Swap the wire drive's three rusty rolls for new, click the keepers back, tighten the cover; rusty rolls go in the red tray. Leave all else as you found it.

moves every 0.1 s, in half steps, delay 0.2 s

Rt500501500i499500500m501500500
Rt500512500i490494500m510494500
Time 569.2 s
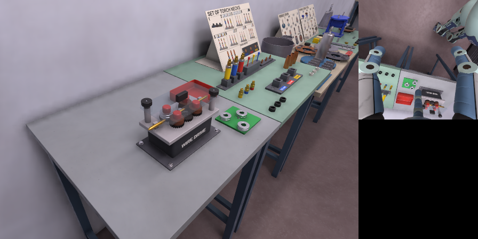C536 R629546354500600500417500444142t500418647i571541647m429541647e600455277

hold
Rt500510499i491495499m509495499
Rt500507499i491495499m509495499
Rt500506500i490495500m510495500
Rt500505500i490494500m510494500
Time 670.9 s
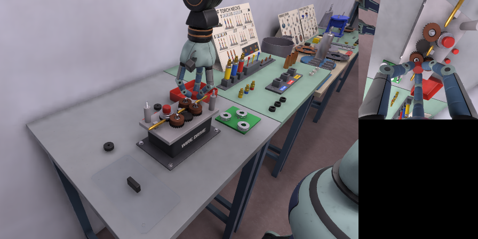C536 R513574389500600500433500574017t500483645i514509645m486509645e569460347

R381518506500570500500t500523487
R388538505499568502500i473483480m527484480
R397560505499568502500
R409580504499566502500
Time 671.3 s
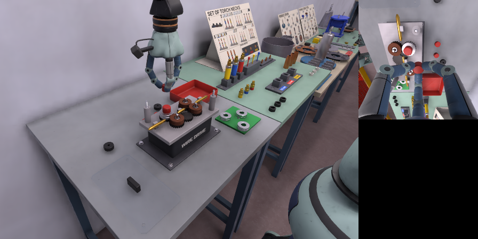C536 R490572390501600500478500598017t500483645i514509645m486509645e556467352

R425598503501562503500
R447606503501552503500
R468608502501532503500
R484604501
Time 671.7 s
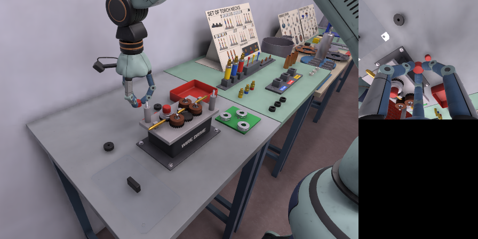C536 R470589391501600500528500596017t500483645i514509645m486509645e538483358

R493574501m525485482
R499542502
R502518501
Rt500522487i475481480m524486482
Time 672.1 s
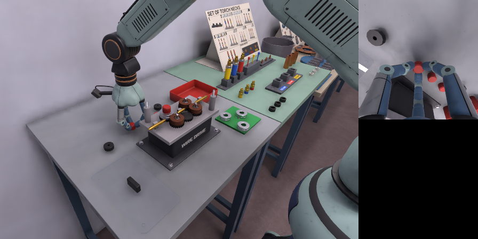C536 R465609392501600500541500591017t500483645i514510645m487508644e529496361

R500502500
hold
Rt500518491i480485486m519489488
Rt500506498i493495497m507496497
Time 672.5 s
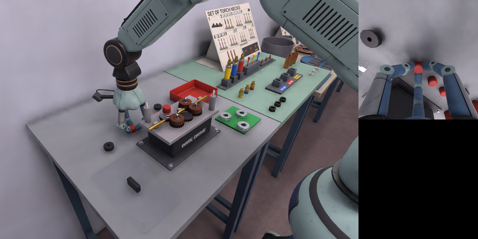C536 R465611392500600500541500591017t500483645i514510645m487508644e529497361

Rt500499500i501500500m499500500
Rt500497500i502501500m497501500
R500502500t500495500i504502500m496502500
Rt500484500i514508500m485508501
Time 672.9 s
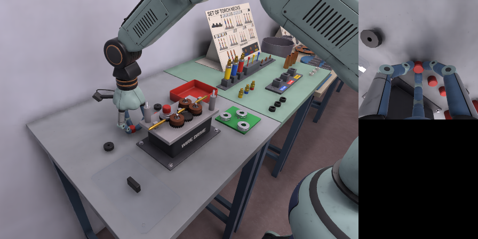C536 R465611392500600500541500591021t500481646i516511646m485509645e529497361

R500496500i515507500m486508501
R500480500t500490500i510505500
R501458498500496500500t500497501i504501501m495503501
R504424497500472500500i501500501
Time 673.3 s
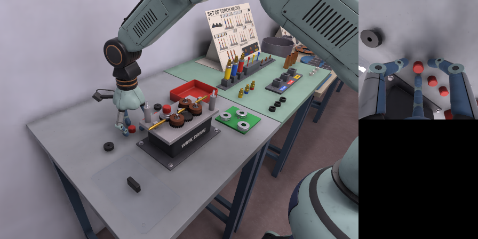C536 R465611392500600500541500591049t500466646i528517646m473516646e529497361

R506394496500446500500
R515378492501434498500
R524376487501432498500
R541380480498432499500
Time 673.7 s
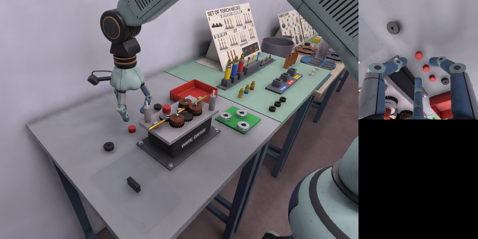C536 R466592391499600500514500599054t500465647i530518647m470518647e534488359

R562390470499432497500
R586424457501434498500
R603464448499434497500
R606510447499438497500
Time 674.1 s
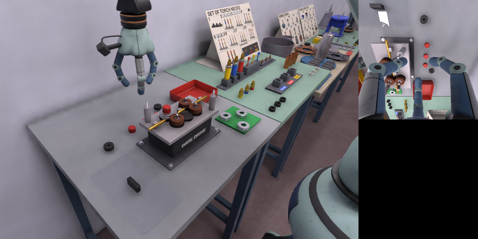C536 R477567386499600501463499593054t500465647i530518647m470518647e548472352

R601550449499446497500
R582580460499468497500
R558590473
R529574486
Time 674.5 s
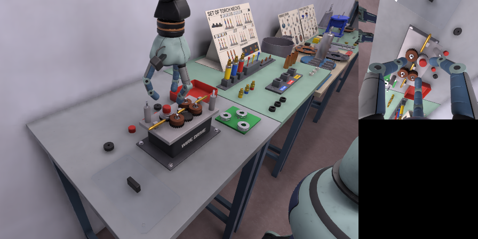C536 R499572374500600501428499569054t500465647i530518647m470518647e564461344

R509548495
R500522500
hold
hold
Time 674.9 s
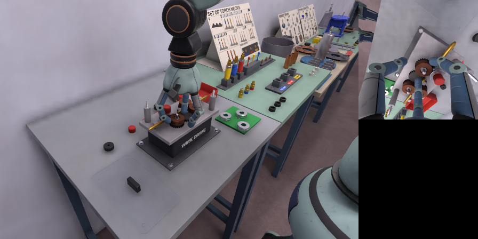C536 R505585371500600500427500568054t500465647i530518647m470518647e562462345

hold
Ri492495502m508495502
hold
Ri492495502m508495502
Ri491496502m509496502
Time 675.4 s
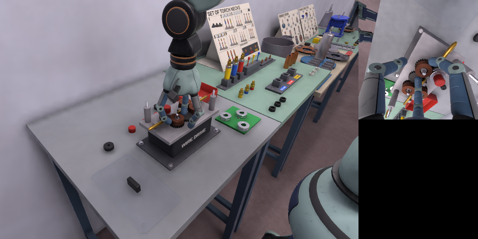C536 R504586371500600500427500568050t500465647i527516648m472516648e562462345

hold
Ri490498501m510498501
Ri486497499m514497499
hold
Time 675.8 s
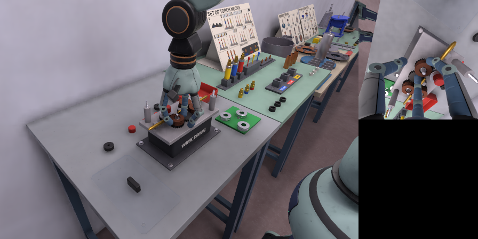C536 R504585371500600500427500568046t500465647i526513652m474513652e562462345

hold
hold
R501490498
R501476498
R500462500
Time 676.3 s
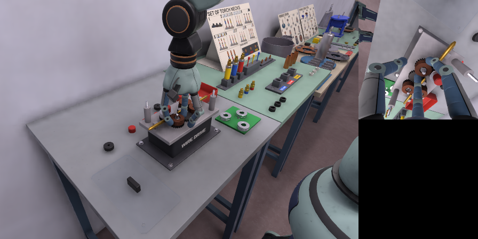C536 R504585371500600500427500568046t500465647i525513654m474513654e562462345

R502454505
R505462527
R506472556
R509486587500498500500
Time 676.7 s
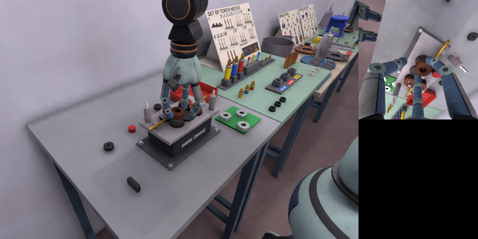C536 R505578372500600500427500568046t500465647i525513654m474513654e566460343

R511498608
R511506617
R512512620
R513518618
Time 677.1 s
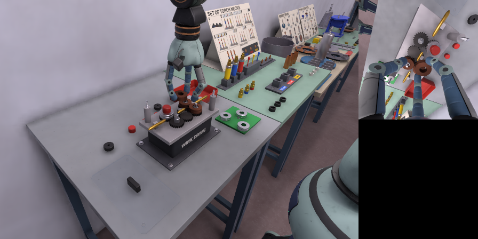C536 R507574389500600499426500567046t500465647i525513654m474513654e566461349

R514524621
R512528620
R511534613502498501500
R512544611
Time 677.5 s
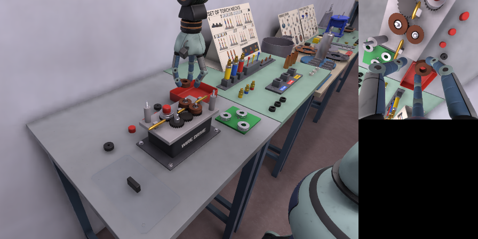C536 R510578415500600499426501567046t500465647i525513654m474513654e562469362

R511556604
R508566580
R504568551
R501542525
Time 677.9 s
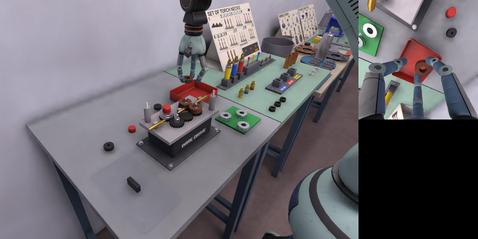C536 R514588439500600499426501567046t500465647i525513654m474513654e558482378

hold
R500500500
hold
hold
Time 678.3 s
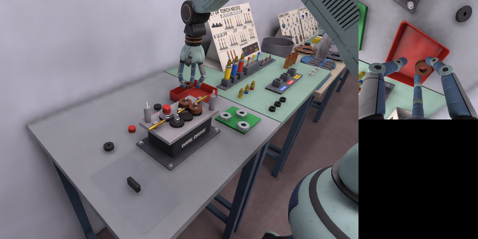C536 R514597447500600499426500567046t500465647i525513654m474513654e556489385

R498500499
hold
R498500499
R498502499
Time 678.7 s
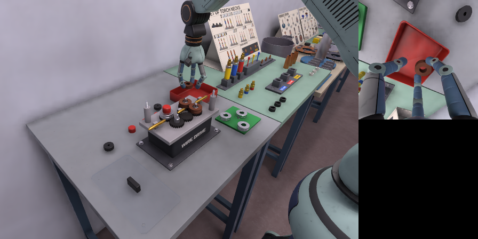C536 R514597446500600500426500567046t500465647i525513654m474513654e556489385

hold
hold
hold
R499530506500502500500
R498560513500504500500
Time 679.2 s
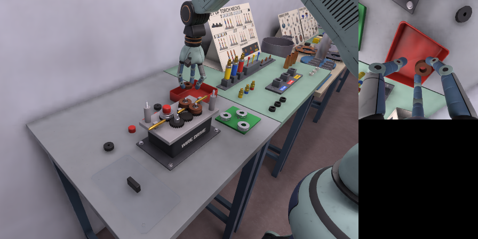C536 R514597446500600500426500567046t500465647i525513654m474513654e556489385

R500558509
R500534504
R501516498
hold
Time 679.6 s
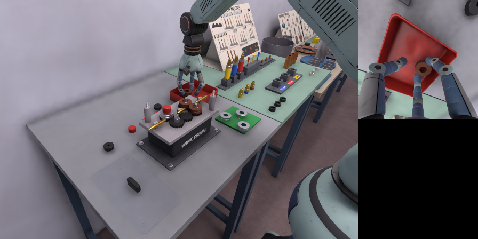C536 R514607448500600499427500568046t500465647i525513654m474513654e554495388

R500502500
hold
R500502500i505504499m495504499
Ri507506498m492506498
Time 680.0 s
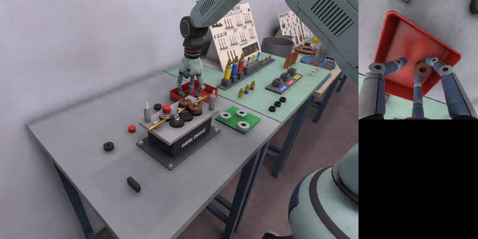C536 R514609448500600500427500568046t500465647i525512654m474513654e554496388

Ri507507498m493506498
Ri507506498m492506498
R500500500i504503497m496503497
Ri502501497m498501497
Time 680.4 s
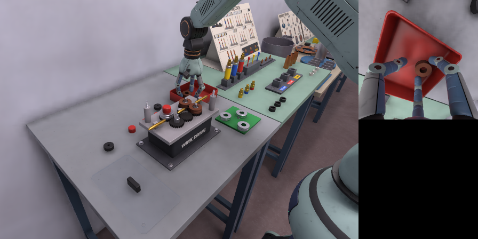C536 R514609448500600500427500568056t500465647i531518652m468518652e554496389

Ri500499497m501499497
Ri499499497m502499497
hold
hold
hold
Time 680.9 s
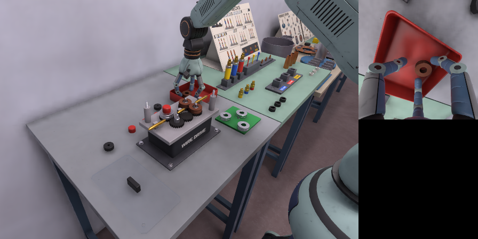C536 R514609448500600500427500568058t500465647i533519647m468519647e554496389

hold
hold
hold
R502500501
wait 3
R500480500
R504458495
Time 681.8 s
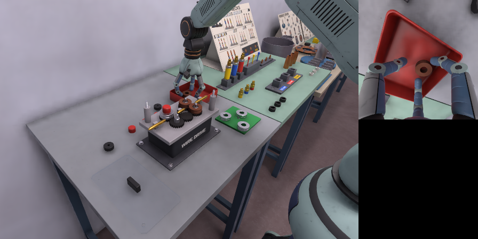C536 R514609448500600500427500568058t500465647i533519647m468519647e554496389

R523440476
R544434451
R565436427
R581446413
